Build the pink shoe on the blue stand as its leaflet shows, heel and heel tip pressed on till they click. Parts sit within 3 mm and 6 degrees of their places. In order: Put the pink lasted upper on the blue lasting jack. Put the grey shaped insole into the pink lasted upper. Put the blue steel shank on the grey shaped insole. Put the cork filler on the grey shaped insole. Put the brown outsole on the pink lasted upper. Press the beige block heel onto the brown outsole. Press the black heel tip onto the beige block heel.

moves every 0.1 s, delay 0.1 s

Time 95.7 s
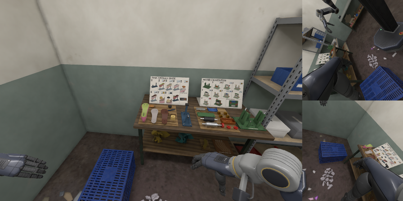C531 R553619307500600500438500579096t515488623i521606624m504606625r487607622l472604602e614607239 L367634321505594534401500514096t515512623i521394624m504394625r487393622l472396602e373579245 E501531

L499501500 B509488500
B514482500
B518477499
B522471499
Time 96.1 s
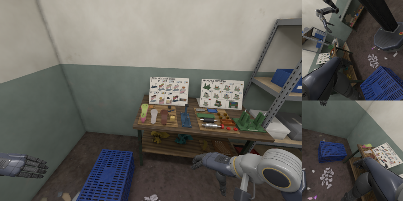C531 R554619307501600501438500579096t515488623i521606624m504606625r487607622l472604602e617607238 L369635321505594534401500514096t515512623i521394624m504394625r487393622l472396602e377579245 E501531

B526466499
B528460499
R499501503499499500500 B531457500
B534455501
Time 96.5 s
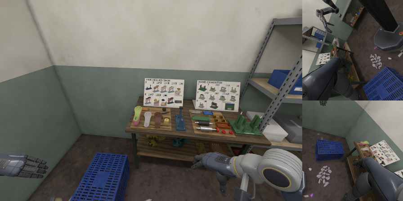C531 R554619307500600501438500579096t515488623i521606624m504606625r487607622l472604602e616607239 L368634321505594534401500514096t515512623i521394624m504394625r487393622l472396602e375579245 E501531

B537452500
B538450500
B540448500
B542446501
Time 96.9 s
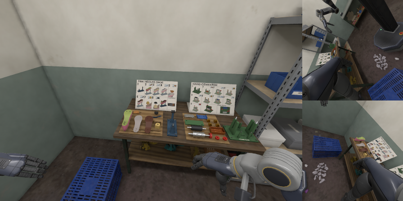C532 R554619307501600500438500578096t515488623i521606624m504606625r487607622l472604602e616607238 L369635321505594534401500514096t515512623i521394624m504394625r487393622l472396602e375579244 E501531

B543444500
B542444500
B542444500
B542445501
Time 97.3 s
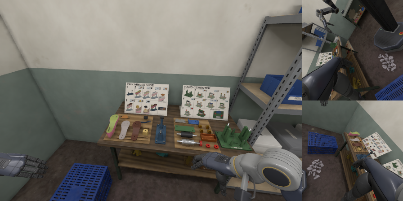C532 R554619307500600500438500578096t515488623i521606624m504606625r487607622l472604602e619607240 L369635320505594534401500514096t515512623i521394624m504394625r487393622l472396602e378579246 E501531

B541446501
B539448500
B537450500
B535454500
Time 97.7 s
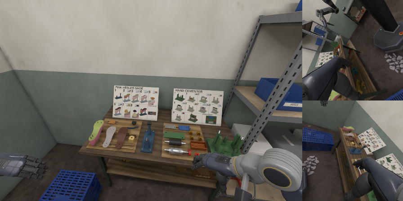C532 R554619306500600500438500578096t515488623i521606624m504606625r487607622l472604602e616607237 L368635320505594534401500514096t515512623i521394624m504394625r487393622l472396602e375579244 E501531

B532457500
B529461500
B526465501
B523470500
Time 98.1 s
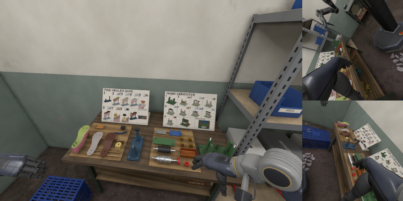C532 R554619306500600500438500578096t515488623i521606624m504606625r487607622l472604602e615607237 L368634320505594534401500514096t515512623i521394624m504394625r487393622l472396602e375579243 E501531

B519475500
B515481500
B511486500
B506492500
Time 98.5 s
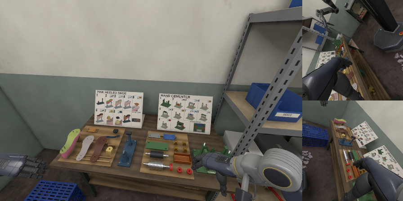C532 R554619306500600500438500578096t515488623i521606624m504606625r487607622l472604602e615607237 L368634320504594534401500514096t515512623i521394624m504394625r487393622l472396602e374579243 E501531

B503497500
B507500501
B516501501
B526501502
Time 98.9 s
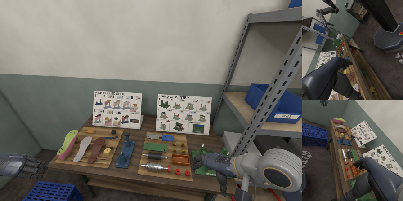C531 R554619307500600500438500578096t515488623i521606624m504606625r487607622l472604602e616607238 L368634320505594534401500514096t515512623i521394624m504394625r487393622l472396602e375579245 E501531

B536501502
B545502502
B550502502
B554502503
